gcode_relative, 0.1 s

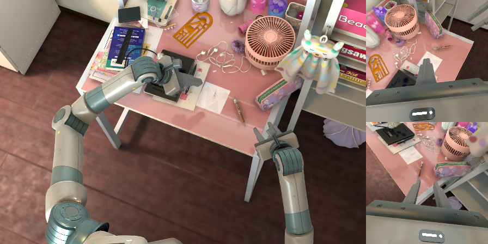R 706 -30 114, 43 54 -72, 82 -58 6, 42. L 715 247 158, 49 -41 -77, -64 -77 0, 0. Camera 119 -236 1791, 25 25 -93, 56 -82 -7

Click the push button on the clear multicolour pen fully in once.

T1 G91 G1 X3.9 Y15.2 Z-8.8 A-1.0 B1.2 C-0.7 S41.7
T2 G91 G1 X13.5 Y-13.2 Z-14.5 A0.6 B1.1 C0.1 S0.0
